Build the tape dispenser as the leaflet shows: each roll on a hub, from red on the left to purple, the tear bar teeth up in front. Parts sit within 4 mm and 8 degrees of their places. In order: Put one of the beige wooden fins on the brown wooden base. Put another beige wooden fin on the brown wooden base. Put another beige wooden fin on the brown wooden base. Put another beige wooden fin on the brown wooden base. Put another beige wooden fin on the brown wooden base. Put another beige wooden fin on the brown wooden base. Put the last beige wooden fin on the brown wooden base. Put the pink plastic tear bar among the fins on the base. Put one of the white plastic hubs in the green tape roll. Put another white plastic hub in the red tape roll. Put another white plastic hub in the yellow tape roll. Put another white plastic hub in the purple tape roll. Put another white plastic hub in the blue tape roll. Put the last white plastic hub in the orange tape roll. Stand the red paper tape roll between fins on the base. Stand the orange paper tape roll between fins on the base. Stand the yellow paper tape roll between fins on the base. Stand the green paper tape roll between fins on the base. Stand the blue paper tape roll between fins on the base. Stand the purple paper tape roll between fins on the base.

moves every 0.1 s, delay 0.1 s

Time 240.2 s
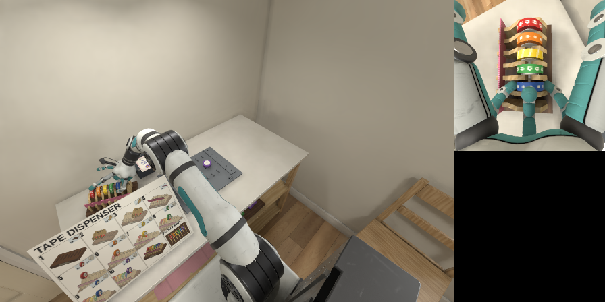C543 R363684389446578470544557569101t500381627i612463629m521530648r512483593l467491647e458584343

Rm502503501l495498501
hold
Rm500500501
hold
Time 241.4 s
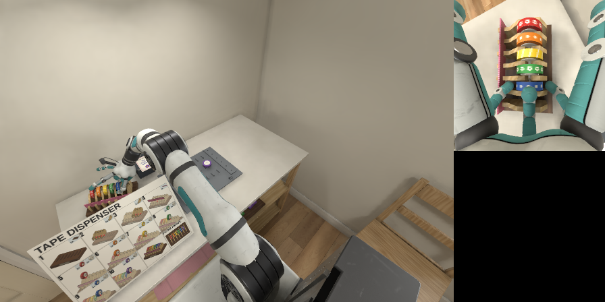C543 R363684389446578470544557569104t500381627i612463629m524533647r512483593l461488646e458584343

R522472509502500497500
R538480517503500495500
R549490522504499493500
R553499524505499492500
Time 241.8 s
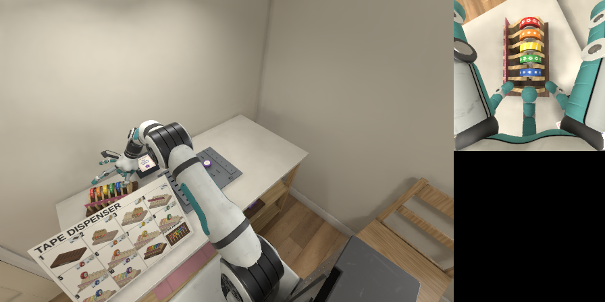C543 R372674393449581472547553570104t500381627i612463629m524533647r512483593l461488646e463576342

R555503524505499492500
R555503525505499492500
R555503525504499492500
R555503524504499492500
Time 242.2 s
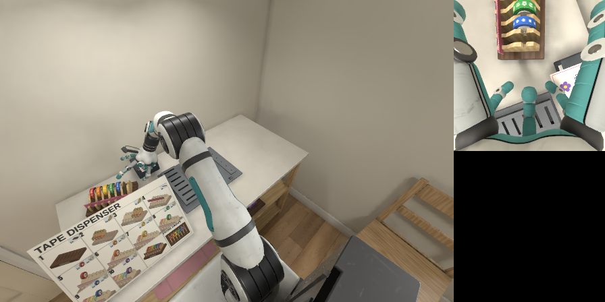C543 R395675404459588478551543575104t500381627i612463629m524533647r512483593l461488646e471570344

R554503524505500492500
R554503524505500491500
R554503525505499491500
R554503525505499492500
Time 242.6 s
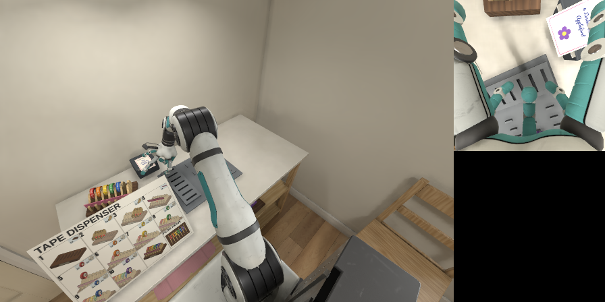C543 R419677415469594484555531577104t500381627i612463629m524533647r512483593l461488646e479568346

R554503524505499492500
R555503524505500492500
R554503524505500492500
R553504524505499492500
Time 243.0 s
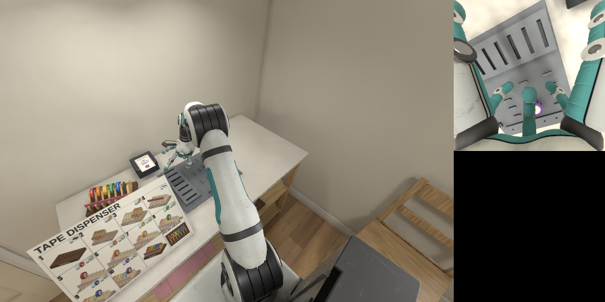C543 R443679426481598490557519580104t500381627i612463629m524533647r512483593l461488646e487567349

R549511522505499492500
R542518519504500493500
R526522511503500496500
R511520504502500498500
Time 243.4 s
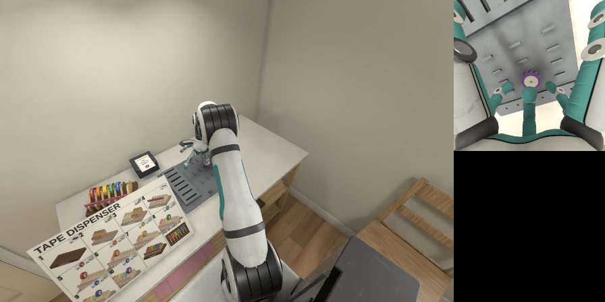C543 R464683435491600496558508581104t500381627i612463629m524533647r512483593l461488646e493569353

R502512500
hold
R500499499
hold
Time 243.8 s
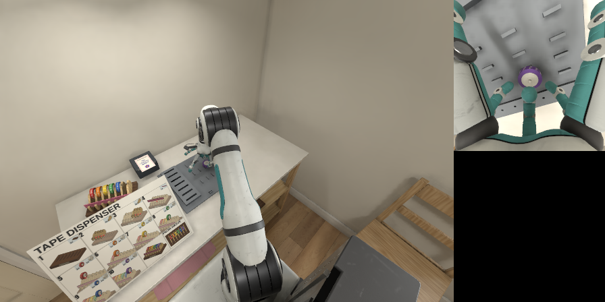C543 R467689437493600498558506581104t500381627i612463629m524533647r512483593l461488646e493572355

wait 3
R500499499
R499499498
hold
hold
R500499499
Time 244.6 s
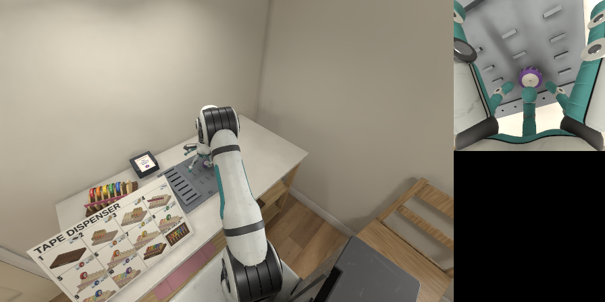C543 R466689436493600498558506581104t500381627i612463629m524533647r512483593l461488646e493572355

hold
R500500499
R501506500
R501512501
R501514501500499500500
R500510500
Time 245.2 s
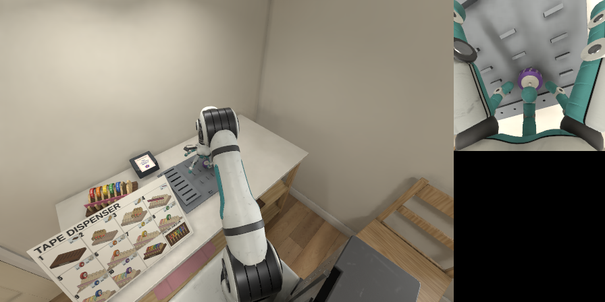C543 R466692437493600498558506581104t500381627i612463629m524533647r512483593l461488646e493574356

R500505499
hold
hold
hold
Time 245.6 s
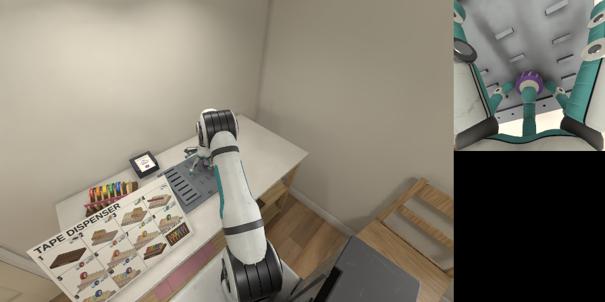C543 R466695437493600498557506582104t500381627i612463629m524533647r512483593l461488646e493576357

Rm497496501l504501501
hold
Rm497496500
Rm496495499l505501500
Rm496494499l505501500
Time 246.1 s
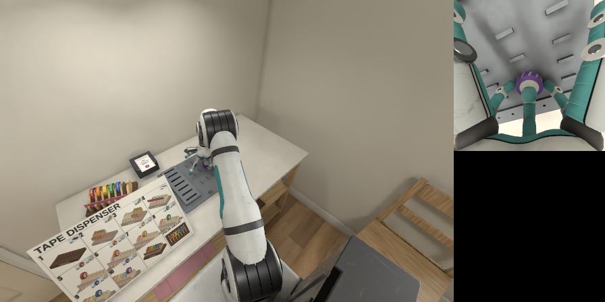C543 R466695437493600498557506582101t500381627i612463629m521529648r512483593l465489647e493575357

Rm496495499l506502500
Rm496495499l506502499
Rm495494498l507503499
Rl508504498
Rm494494497l508504497
